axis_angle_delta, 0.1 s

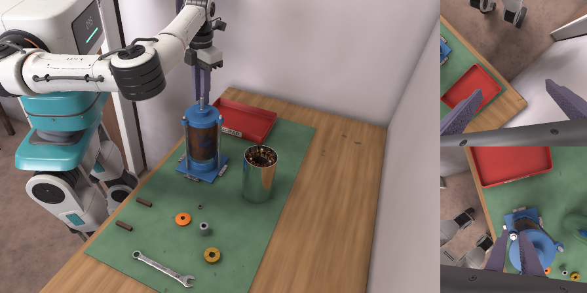R 446 -46 225, 0 0 -100, 67 -75 0, 22. L 392 274 302, 0 0 -100, -50 87 0, 128. Base. Camera 484 -860 737, 2 76 -65, 100 -1 2

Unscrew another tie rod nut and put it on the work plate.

right position: 0.0 0.0 0.0; rotation: 0.01 0.00 -1.00 26.5
left position: 0.0 0.0 0.0
base: 0.0 0.0 0.0
